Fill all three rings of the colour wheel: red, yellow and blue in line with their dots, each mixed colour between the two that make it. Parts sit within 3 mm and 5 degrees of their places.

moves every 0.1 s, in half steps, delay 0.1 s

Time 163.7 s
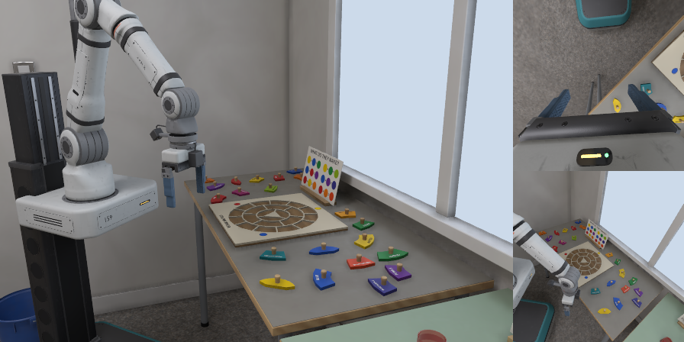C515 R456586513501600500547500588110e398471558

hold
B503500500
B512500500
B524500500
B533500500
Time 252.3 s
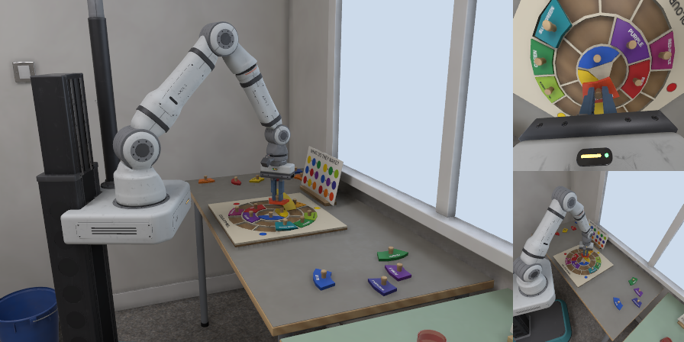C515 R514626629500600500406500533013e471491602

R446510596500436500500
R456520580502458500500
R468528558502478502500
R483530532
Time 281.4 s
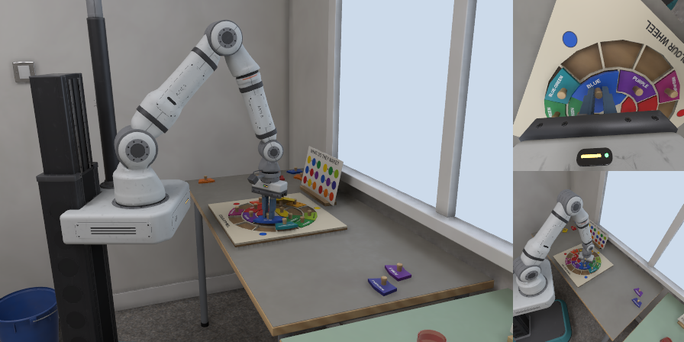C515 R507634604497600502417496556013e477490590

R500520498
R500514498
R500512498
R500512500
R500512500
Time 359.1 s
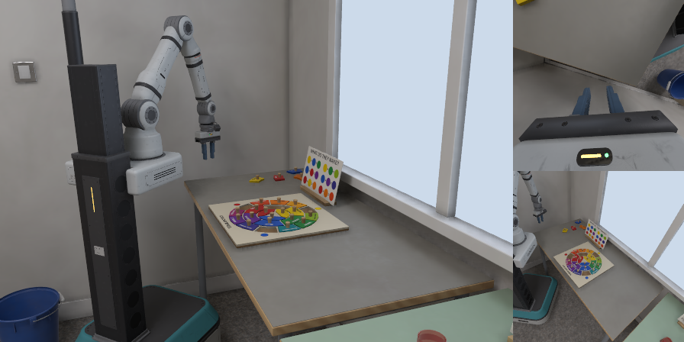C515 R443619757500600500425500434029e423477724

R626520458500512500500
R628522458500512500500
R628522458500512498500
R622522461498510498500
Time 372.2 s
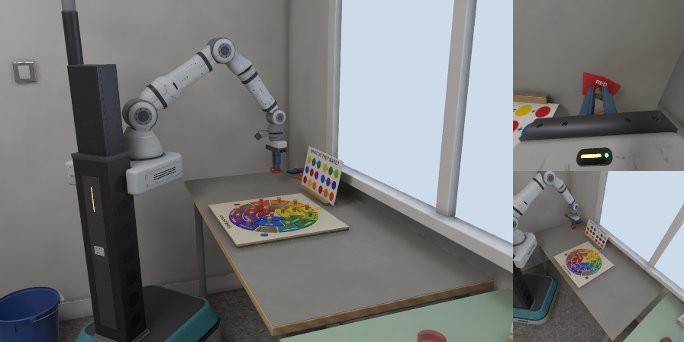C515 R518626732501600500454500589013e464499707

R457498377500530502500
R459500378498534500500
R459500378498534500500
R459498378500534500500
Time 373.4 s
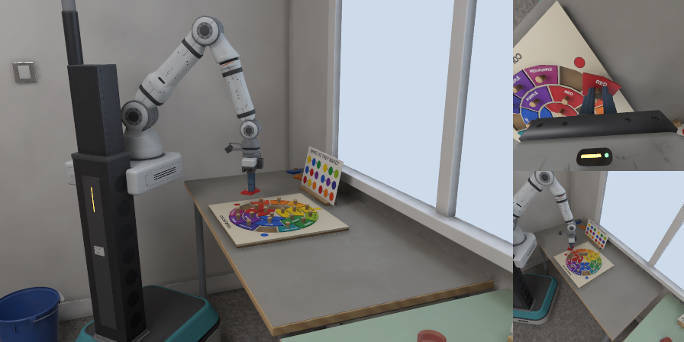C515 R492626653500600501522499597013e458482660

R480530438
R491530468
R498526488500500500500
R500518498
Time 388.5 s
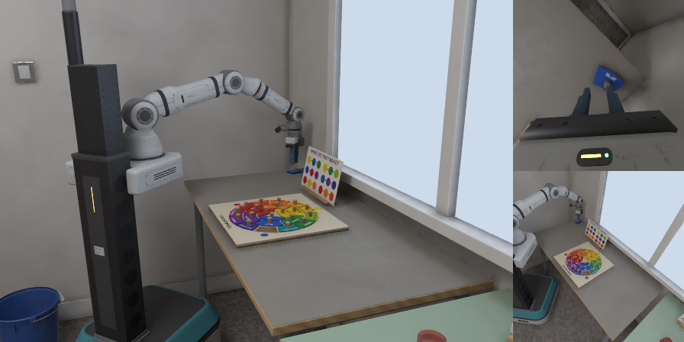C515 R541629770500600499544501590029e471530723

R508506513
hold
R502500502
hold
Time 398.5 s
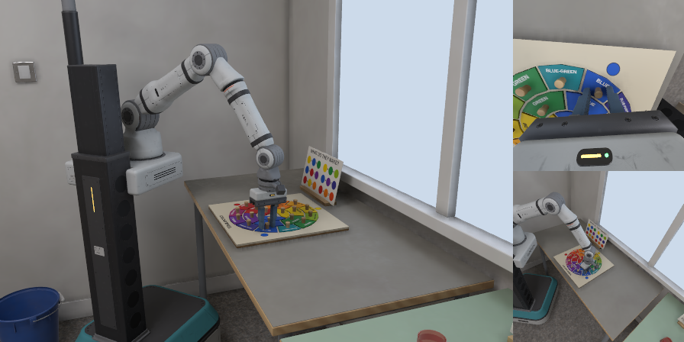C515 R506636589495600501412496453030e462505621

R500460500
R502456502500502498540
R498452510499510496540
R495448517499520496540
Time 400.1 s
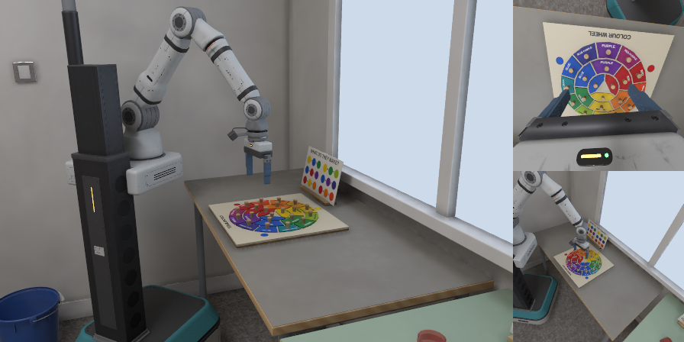C515 R499601611500600500459500591109e444476640

R487464540500586500500
R487464540500582500500
R488462539500568500500
R486462538502550502500
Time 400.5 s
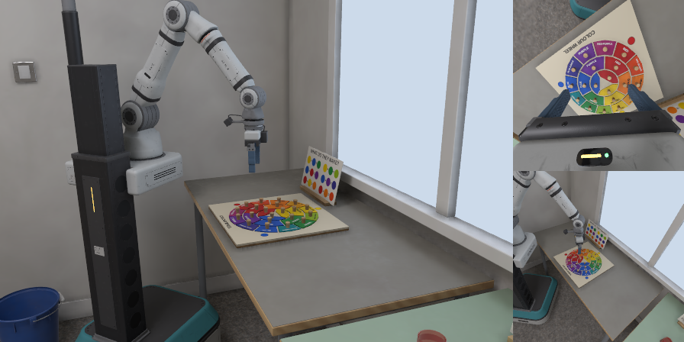C515 R496593619500600500519500598109e438470646

R488464539502530502500
R488468535500512500500
R492474527
R493482517500500500500
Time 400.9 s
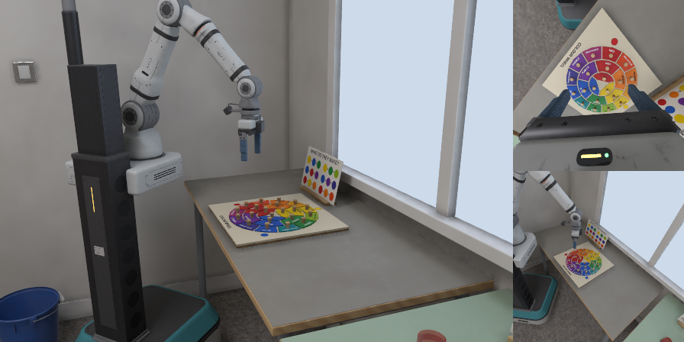C515 R493586627500600500537500593109e431465652

R499492508
R499496504
hold
R500500500
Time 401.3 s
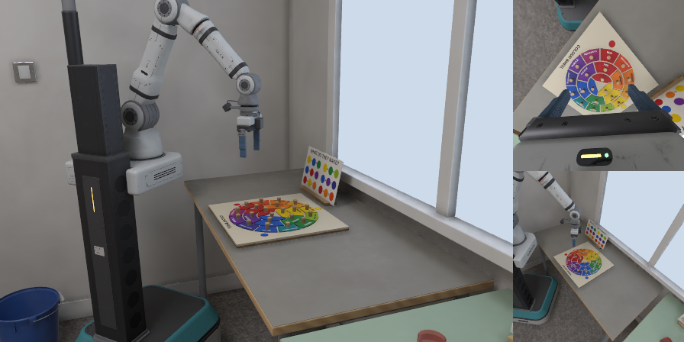C515 R493584629500600500537500593109e429464654

hold
hold
hold
hold
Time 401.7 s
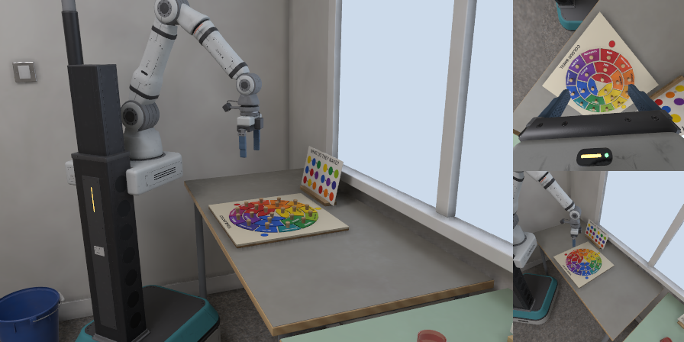C515 R493584629500600500537500593109e429464654

hold
hold
hold
hold
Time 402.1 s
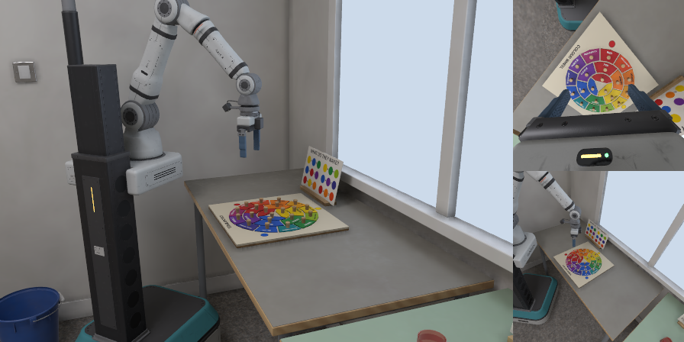C515 R493584629500600500537500593109e429464654

done
